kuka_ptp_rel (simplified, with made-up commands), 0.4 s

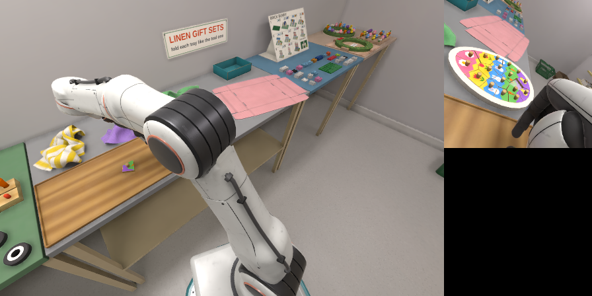R joints -37 25 82 -74 118 86, 570 208 76, 1 -7 -100, 9 -99 7, 6, tips 22 47 176, 22 86 178, 9 62 105, -14 57 94, -30 56 85. Torso joints 357. Base. Camera 17 133 583, 64 -21 -74, -31 -95 0

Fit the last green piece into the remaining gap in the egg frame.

PTP_REL {A1 -9.52, A2 1.37, A3 -1.34, A4 0.26, A5 -4.29, A6 -2.22}
GRIP(5.8)
